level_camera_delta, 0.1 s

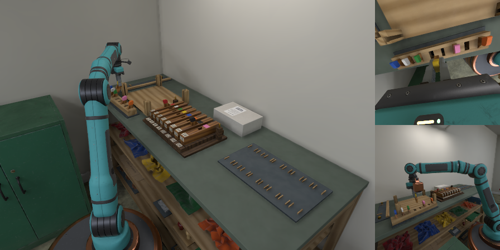R -456 592 1531, 0 100 0, 59 0 -81, 11. Base. Camera 1610, 0 51 86, 100 1 0

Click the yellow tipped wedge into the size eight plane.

R546481465500542500489 B500500500
